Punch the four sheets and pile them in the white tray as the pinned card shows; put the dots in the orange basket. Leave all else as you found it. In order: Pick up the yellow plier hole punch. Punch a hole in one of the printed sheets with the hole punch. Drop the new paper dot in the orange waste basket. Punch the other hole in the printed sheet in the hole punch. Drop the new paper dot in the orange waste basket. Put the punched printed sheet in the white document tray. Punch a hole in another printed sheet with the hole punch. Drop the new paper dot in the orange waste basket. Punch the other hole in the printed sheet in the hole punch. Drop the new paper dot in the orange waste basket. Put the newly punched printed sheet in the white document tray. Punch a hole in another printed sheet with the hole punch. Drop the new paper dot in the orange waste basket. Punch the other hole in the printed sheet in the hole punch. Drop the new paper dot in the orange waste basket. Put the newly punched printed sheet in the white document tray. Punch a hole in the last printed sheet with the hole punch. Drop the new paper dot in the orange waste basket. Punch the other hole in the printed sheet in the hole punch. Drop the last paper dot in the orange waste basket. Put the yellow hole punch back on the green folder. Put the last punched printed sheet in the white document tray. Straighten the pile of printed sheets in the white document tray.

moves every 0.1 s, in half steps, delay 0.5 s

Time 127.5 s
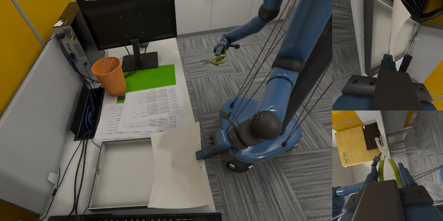C550 R559675490455502411504600500060e621615501 L512648322423564498436423498002e599615390

L504502501
hold
hold
hold
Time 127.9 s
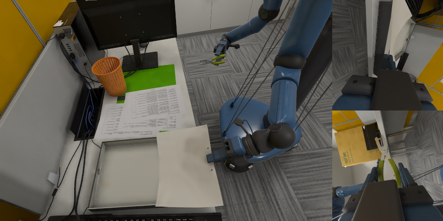C550 R559675490455502411504600500060e621615501 L521656322414551498449414499002e602615396

L500500500500500500514
hold
hold
hold
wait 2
